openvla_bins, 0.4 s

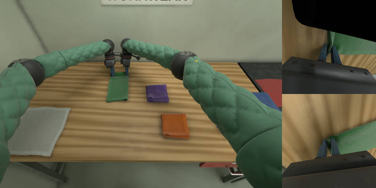R -107 -156 1043, -7 83 56, 1 56 -83, 15. L -208 -148 1035, 7 83 56, -1 56 -83, 15. Base. Head 0 48. Camera 1498, 0 -66 -75

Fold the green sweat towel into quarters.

128 131 126 120 128 128 17 128 131 127 121 128 128 16 128 128 128 128 128
